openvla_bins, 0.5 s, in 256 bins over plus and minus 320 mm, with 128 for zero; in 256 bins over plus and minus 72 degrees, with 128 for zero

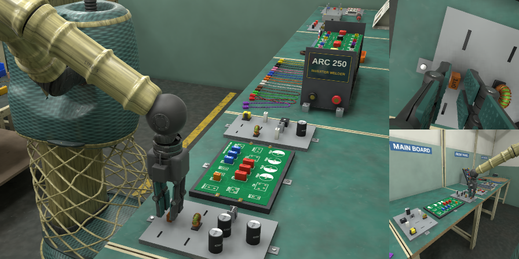R -57 177 1026, 0 90 43, 93 16 -34, 20. Base. Camera 639, 0 -90 -43

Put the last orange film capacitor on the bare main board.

128 133 130 128 128 128 46 128 128 128
